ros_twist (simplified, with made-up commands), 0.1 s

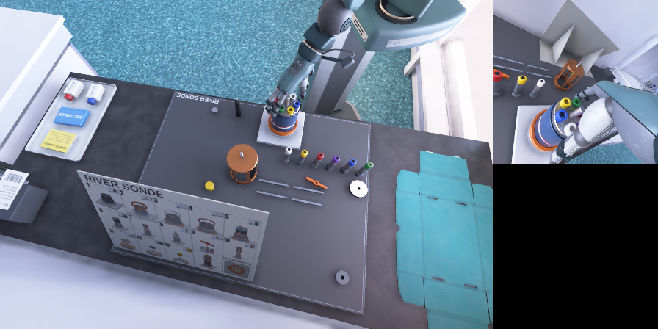R 238 -398 152, 2 0 -100, 35 -94 1, 96, tips 15 -14 122, 24 105 125, 7 108 125. Base. Camera 621 -610 732, -35 7 -93, 25 97 -2

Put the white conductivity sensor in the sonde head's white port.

twist: {linear: {x: -0.002, y: 0.001, z: 0.064}, angular: {x: 0.00, y: 0.00, z: 0.00}}
gripper: {position: 0.096}
thumb: {thumb_x: -0.001, thumb_y: 0.013, thumb_z: -0.001}
index: {index_x: 0.000, index_y: 0.000, index_z: 0.000}
middle: {middle_x: 0.000, middle_y: 0.000, middle_z: 0.000}
cmd_vel: {linear: {x: 0.000, y: 0.000}, angular: {z: 0.00}}
